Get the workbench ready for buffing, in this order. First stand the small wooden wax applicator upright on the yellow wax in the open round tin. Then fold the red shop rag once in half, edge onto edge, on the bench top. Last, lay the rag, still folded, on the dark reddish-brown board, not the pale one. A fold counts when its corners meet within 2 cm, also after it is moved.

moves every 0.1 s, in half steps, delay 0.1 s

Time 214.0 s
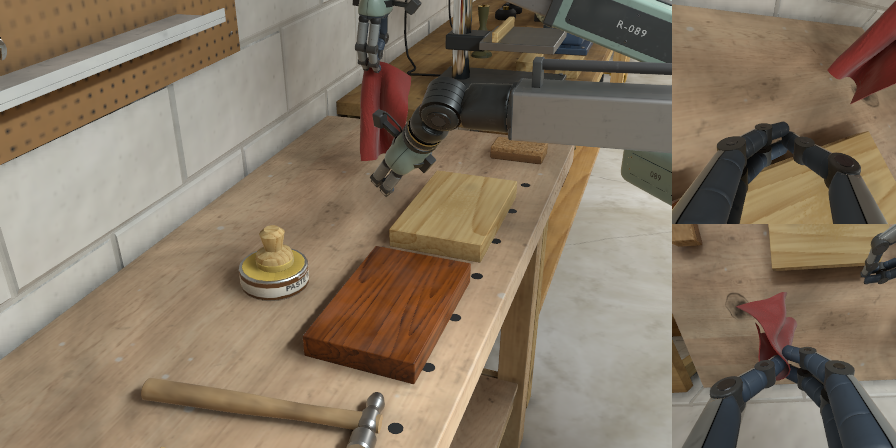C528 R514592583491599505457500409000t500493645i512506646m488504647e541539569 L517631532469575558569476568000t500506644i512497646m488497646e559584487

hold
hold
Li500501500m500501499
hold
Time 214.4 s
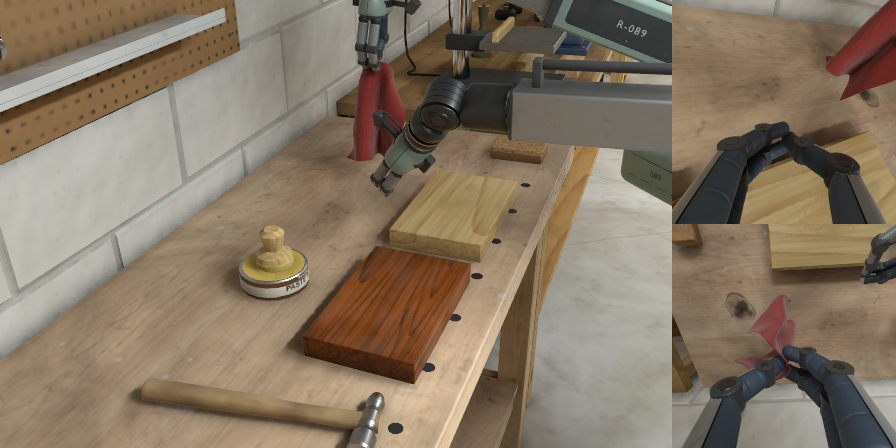C528 R514592583491599505458500409000t500493645i512506647m488504647e541539569 L517631532469575558569476568000t500506644i512497646m488497646e559584487

hold
Lm500502500
hold
hold
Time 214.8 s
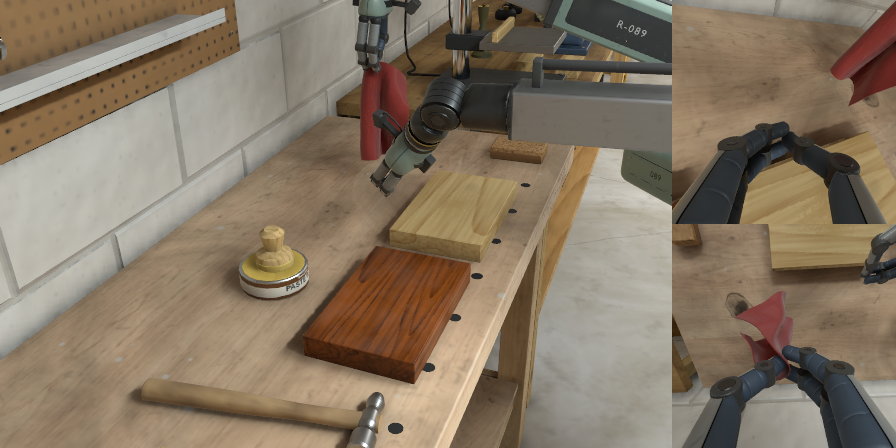C528 R514592583491599505458500409000t500493645i512506647m488504647e541539569 L517631532469575558569476568000t500506644i512497646m488497646e559584487

hold
hold
hold
hold
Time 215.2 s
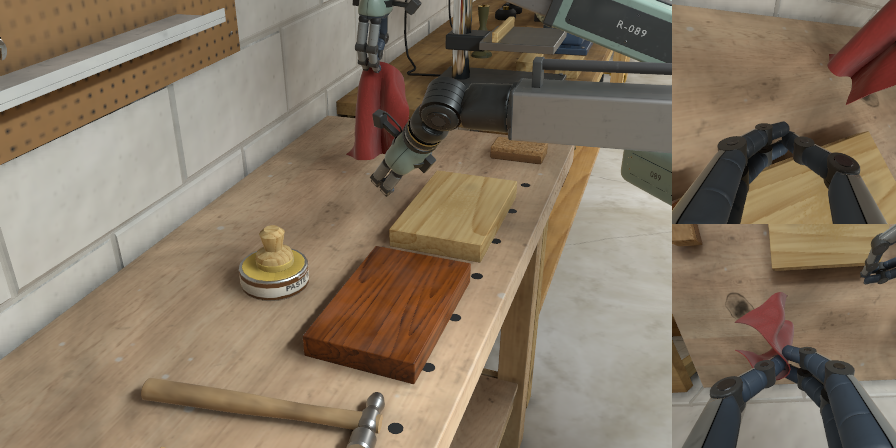C528 R514592583491599505458500409000t500493645i512506646m488504647e541539569 L517631532469575558569476568000t500506644i512497646m488498646e559584487

hold
hold
hold
hold
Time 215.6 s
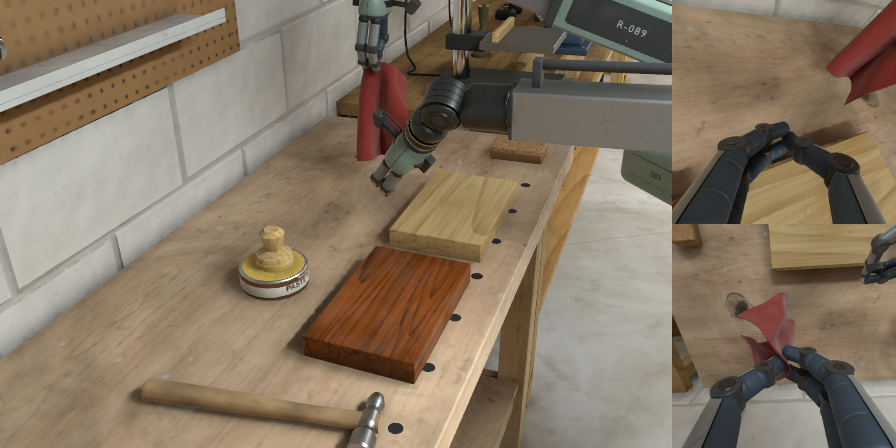C528 R514592583491599505458500409000t500493645i512506647m488504647e541539569 L517631532469575558569476568000t500506644i512497646m488498646e559584487

hold
Lt500498500
hold
hold
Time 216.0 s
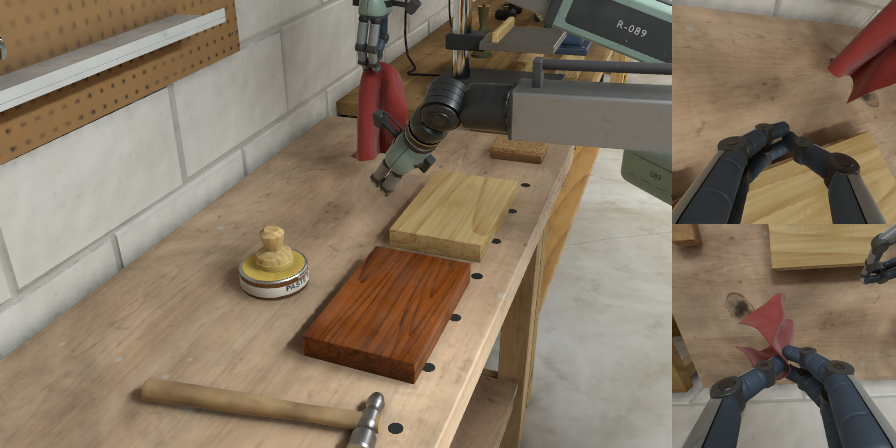C528 R514592583491599505458500409000t500493645i512506647m488504647e541539569 L517631532469575558569476568000t500506644i512497646m488498647e559584487

hold
hold
hold
Lm500501499
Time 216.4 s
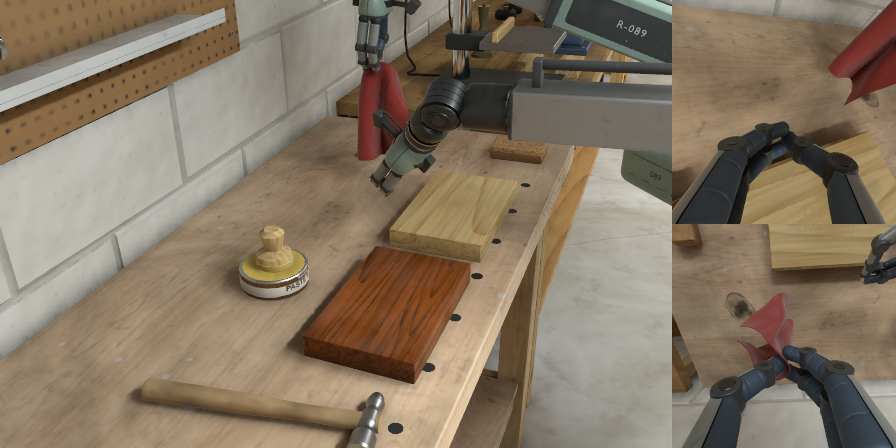C528 R514592583491599505458500409000t500493645i512506647m488504647e541539569 L517631532469575558569476568000t500506645i512497646m488497647e559584487

hold
hold
Lm500502499
hold
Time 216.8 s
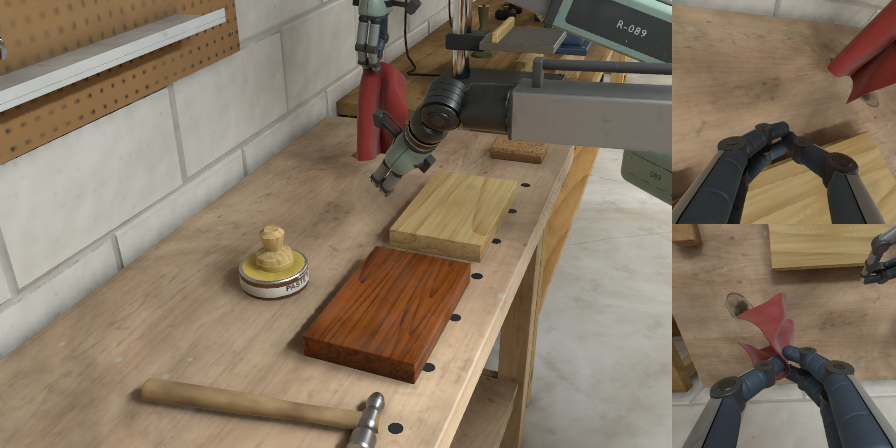C528 R514592583491599505458500409000t500493645i512506646m488504647e541539569 L517631532469575558569476568000t500506644i512497646m488497646e559584487

hold
hold
hold
L492484483499496499500
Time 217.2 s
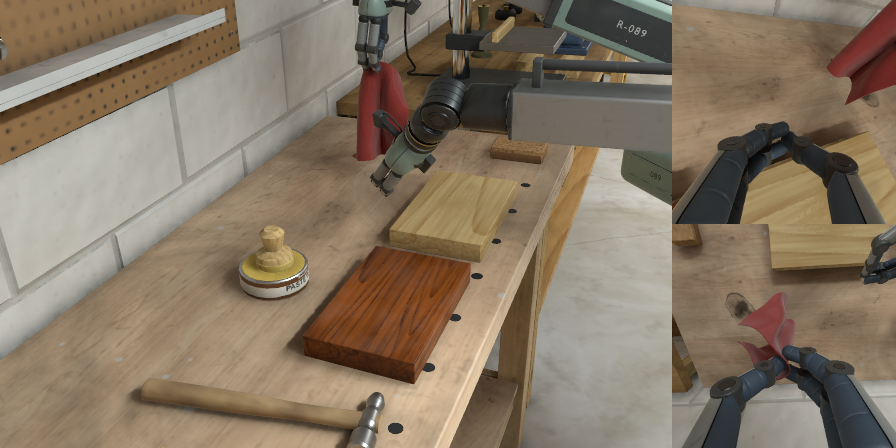C528 R514592583491599505458500409000t500493645i512506647m488504647e541539569 L517631532469575558569476568000t500506644i512497646m488497646e559584487

L480470464497490494500
L465450437495484491500
L455440418492480488500
L453440401490478487500
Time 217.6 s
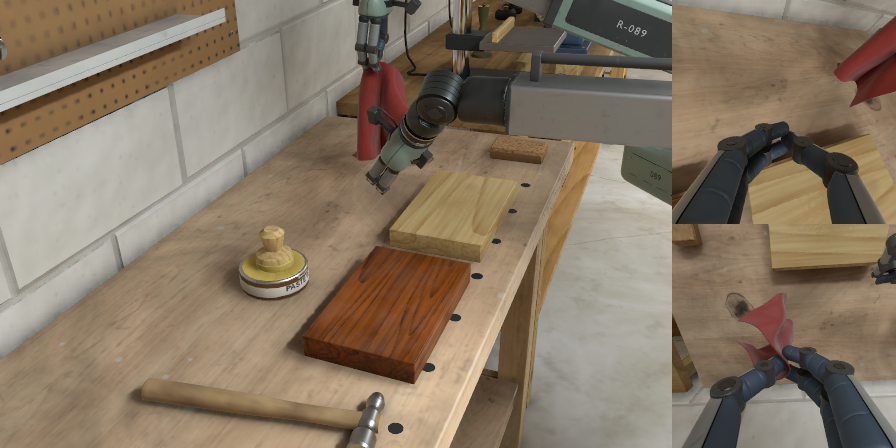C528 R514592583491599505458500409000t500493645i512506647m488504647e541539569 L513626526468578554564475573000t500506644i512497646m488497646e555577482

L455446388492476486500
L461456380492476486500
L467464375493478487500
L472468375492478488500
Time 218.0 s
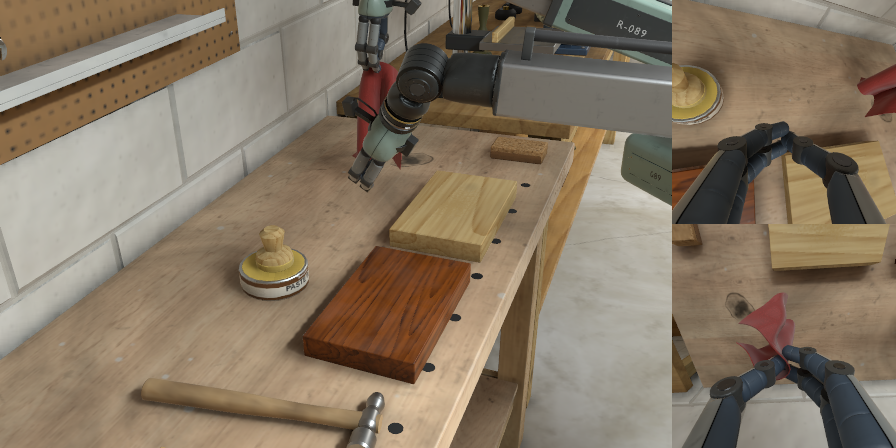C528 R514592583491599505458500409000t500493645i512506646m488504647e541539569 L506617506468583546551475582000t500506644i512497646m488497646e549567469

L476470373492476488500
L481470372490476487500
R501498501501498499500 L485470371492476486500
R505504511502494496500 L489470370493476487500
